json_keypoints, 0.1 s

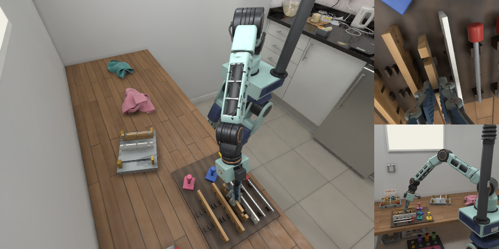R 526 437 60, 6 37 -93, -99 15 0, 9. Camera 855 566 765, -42 -55 -72, -80 60 2
{"arm": {"points": [519.1, 393.3, 171.4, 540.1, 435.1, 59.9, 511.4, 439.6, 60.0]}}

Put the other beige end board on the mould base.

{"arm": {"points": [519.1, 393.3, 182.4, 535.6, 435.8, 70.9, 515.9, 438.9, 71.0]}}
